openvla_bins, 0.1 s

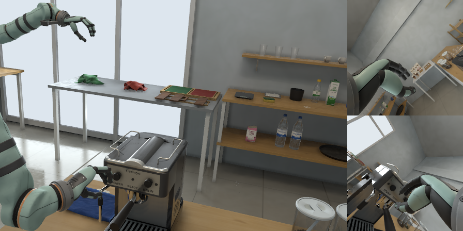R -175 177 768, 43 47 77, 47 -85 26, 25, tips 13 19 104, 20 53 105, 6 60 105. L -350 -323 1263, 54 83 15, -82 48 30, 27, tips 13 -19 104, 20 -59 105, 6 -59 106. Base. Camera 662, 8 -95 -30

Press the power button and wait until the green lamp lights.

128 129 129 129 129 128 56 128 129 128 128 127 128 128 127 128 128 128 128 128 128 128 85 128 128 128 128 128 128 128 128 128 128 128 128
